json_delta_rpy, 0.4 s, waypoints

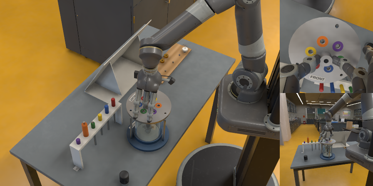R 461 131 240, 0 4 -100, 10 99 4, 22, tips 0 -24 175, 30 95 177, 0 21 177, -30 94 176. Base. Camera 291 1197 1431, 13 -67 -73, -98 -19 0

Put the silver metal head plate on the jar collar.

{"arm": {"position": {"x": 0.6, "y": -1.4, "z": -5.0}, "rotation": {"roll": 0.1, "pitch": -0.5, "yaw": 0.0}, "grip": 0.05, "thumb": {"thumb_x": 0.0, "thumb_y": 26.5, "thumb_z": -11.6}, "index": {"index_x": 0.0, "index_y": -0.1, "index_z": 0.1}, "middle": {"middle_x": 0.0, "middle_y": -37.8, "middle_z": -19.7}, "ring": {"ring_x": 0.0, "ring_y": 0.1, "ring_z": -0.1}}}
